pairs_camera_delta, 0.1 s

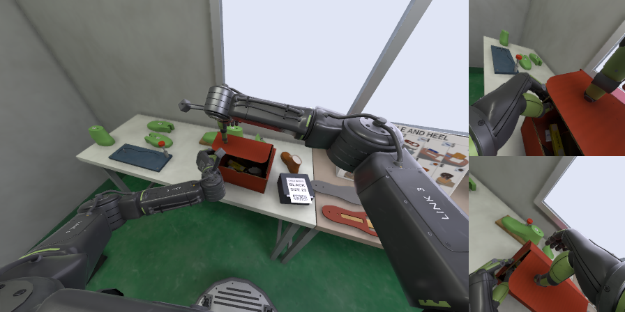R -25 -92 582, 4 59 81, 15 -80 58, 73, tips 14 2 124, 21 90 126, 4 91 126, -13 91 122, -27 92 108. L -76 -12 658, 38 -27 88, 88 39 -26, 0, tips 14 -38 125, 25 -51 125, 6 -50 124, -10 -43 56, -22 -42 51. Base. Camera 608, 0 -71 -70

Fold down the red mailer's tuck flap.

R: position x=+2 y=+15 z=+21 rotation rx=-0.6 ry=+1.3 rz=+1.5 grip=+2 thumb thumb_x=+0 thumb_y=-2 thumb_z=+0 index index_x=+0 index_y=+0 index_z=+0 middle middle_x=+0 middle_y=+0 middle_z=+0 ring ring_x=+0 ring_y=+0 ring_z=+0 little little_x=+0 little_y=+0 little_z=+0 | L: position x=+0 y=-1 z=-1 rotation rx=+0.1 ry=-0.1 rz=+0.3 thumb thumb_x=-1 thumb_y=-30 thumb_z=-13 index index_x=-6 index_y=+18 index_z=-9 middle middle_x=-1 middle_y=+4 middle_z=-2 ring ring_x=+0 ring_y=+0 ring_z=+0 little little_x=+1 little_y=+1 little_z=+1
